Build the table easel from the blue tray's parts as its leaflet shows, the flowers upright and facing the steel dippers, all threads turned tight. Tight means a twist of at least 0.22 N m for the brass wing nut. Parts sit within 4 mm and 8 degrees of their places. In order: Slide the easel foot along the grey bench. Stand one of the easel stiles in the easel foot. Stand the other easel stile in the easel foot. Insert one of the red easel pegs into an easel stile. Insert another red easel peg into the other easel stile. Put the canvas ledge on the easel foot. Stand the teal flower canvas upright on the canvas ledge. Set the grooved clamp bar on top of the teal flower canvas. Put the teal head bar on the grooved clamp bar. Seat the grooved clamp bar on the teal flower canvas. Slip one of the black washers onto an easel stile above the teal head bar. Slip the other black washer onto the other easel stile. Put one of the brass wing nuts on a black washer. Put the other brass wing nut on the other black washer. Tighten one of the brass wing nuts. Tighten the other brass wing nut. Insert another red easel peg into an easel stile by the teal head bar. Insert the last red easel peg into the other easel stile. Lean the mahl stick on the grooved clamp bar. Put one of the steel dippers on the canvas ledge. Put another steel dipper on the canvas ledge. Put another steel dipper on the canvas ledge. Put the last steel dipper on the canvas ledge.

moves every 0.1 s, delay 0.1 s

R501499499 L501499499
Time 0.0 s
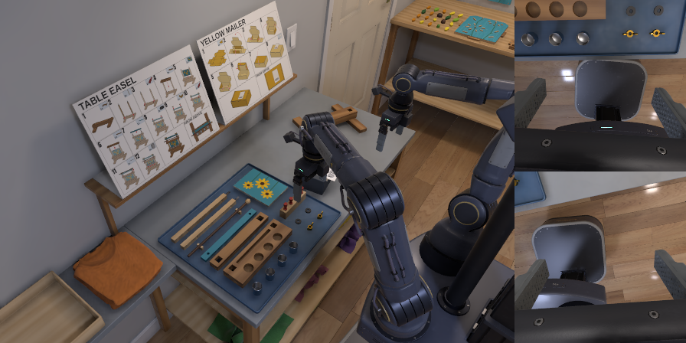C543 R609717516500600500570500571110e676651477 L539721465500600500570500571110e557652390

R501497499 L500497499
R500491499e500491500 L500491499e500491500
R500482499e499482501 L501482499e500482500
R500475499e500477500 L501475499e500477500
R501473499e500478500 L501473499e500478500
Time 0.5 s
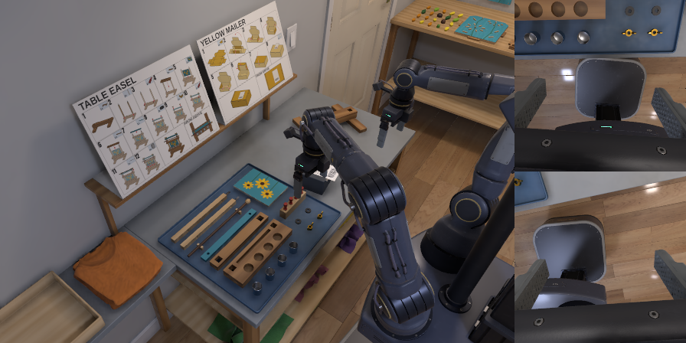C543 R609710516500600500570500571110e676645477 L539714466500600500570500571110e557646390

R500475499e500479500 L500475499e500479500
R500477499e500479500 L500477499e500479500
R501479499e500479501 L500479499e500479500
R501479499e500479501 L501479499e500479500
R501483499e499479501 L501483499e499479501
